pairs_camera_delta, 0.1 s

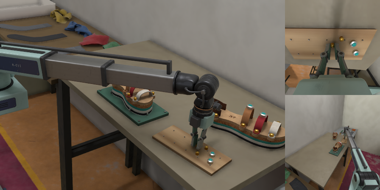R 196 172 1300, -7 87 48, 73 37 -57, 11. Base. Camera 795, 7 -87 -48

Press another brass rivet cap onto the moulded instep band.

position x=-23 y=-33 z=+11 rotation rx=-0.6 ry=+0.8 rz=+0.5 grip=-11 | base forward=+0 left=+0 turn_left=+0.0
